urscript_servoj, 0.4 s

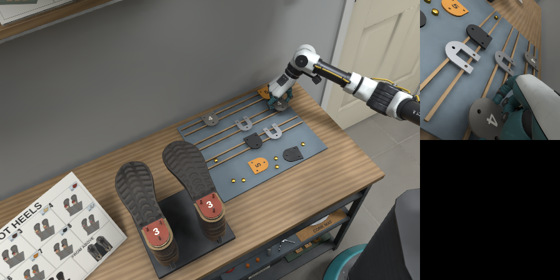R joints 38 54 64 75 -82 -55, 503 -566 810, 0 -1 -100, 82 57 -1, 34, tips 15 13 113, 15 80 113, 6 44 64, -9 41 57, -21 41 52. Torso joints 251. Base. Camera 585 443 1956, 12 -58 -81, -99 -11 -7
servoj([0.6589, 0.9446, 1.1162, 1.3145, -1.4340, -0.9557])
rq_move(164)
set_thumb([0.015, 0.013, 0.113])
set_index([0.015, 0.080, 0.113])
set_middle([0.006, 0.044, 0.064])
set_ring([-0.009, 0.041, 0.057])
set_little([-0.021, 0.041, 0.052])
set_torso([0.251])
set_base([0.000, 0.000, 0.0000])

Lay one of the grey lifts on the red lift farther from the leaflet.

servoj([0.6624, 0.9617, 1.1406, 1.3269, -1.4517, -0.9318])
rq_move(205)
set_thumb([0.015, 0.022, 0.112])
set_index([0.016, 0.071, 0.111])
set_middle([0.006, 0.045, 0.064])
set_ring([-0.010, 0.042, 0.057])
set_little([-0.021, 0.041, 0.051])
set_base([0.000, 0.000, -0.0001])
